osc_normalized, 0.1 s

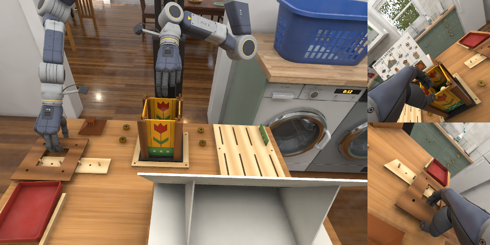R 464 -350 4, 0 -1 -100, 100 0 0, 44, tips 16 18 124, 23 76 125, 7 76 125, -10 43 56, -22 42 51. L 393 3 193, 19 0 -98, -98 0 -19, 16, tips 15 -32 124, 23 -63 126, 6 -63 125, -10 -40 66, -22 -39 60. Base. Camera 973 46 577, -74 4 -67, 0 100 6

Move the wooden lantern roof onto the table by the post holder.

[0.000, 0.000, 0.000, 0.000, 0.000, 0.000, 0.37, -0.006, -0.097, 0.025, 0.001, 0.050, 0.009, 0.005, 0.056, 0.016, 0.000, 0.000, 0.000, 0.000, 0.000, 0.000, 0.000, 0.000, 0.000, 0.000, 0.000, 0.000, 0.66, 0.000, 0.000, 0.000, 0.000, 0.000, 0.000, 0.000, 0.000, 0.000, 0.000, 0.000, 0.000, 0.000, 0.000, 0.000, 0.000, 0.000, 0.000]
